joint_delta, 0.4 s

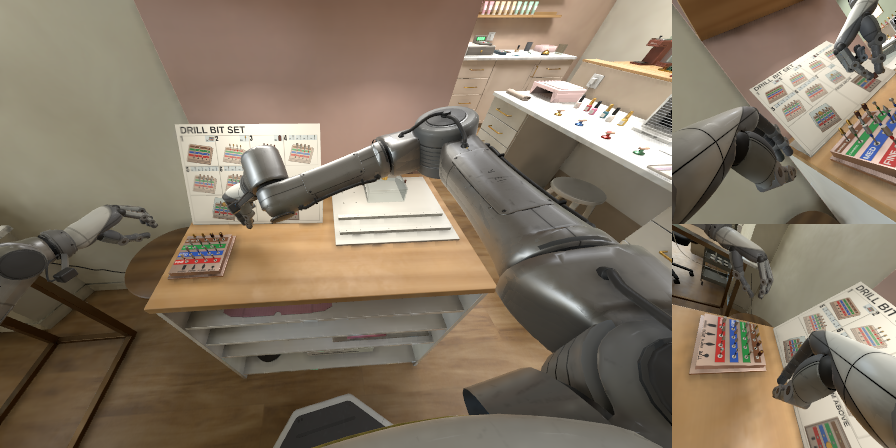R joints 87 33 -88 108 50 -53 67, 620 115 87, 3 3 -100, 74 67 5, 0, tips 17 41 135, 17 60 136, 7 47 74, -11 44 66. L joints 13 56 -3 108 81 -40 -20, 669 382 75, 47 -33 -82, -67 47 -57, 15, tips 16 -35 134, 24 -66 136, 6 -66 135, -11 -67 131. Torso joints 642. Base. Head -14 45. Camera 134 -18 523, 68 -17 -71, -24 -97 0

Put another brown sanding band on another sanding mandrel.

R538344504334511470547500t501506498i501494498m500500500r500500501 L502503501503499498506499t500501501i500500500m500500501r500499500 T496 B500500500 E501500
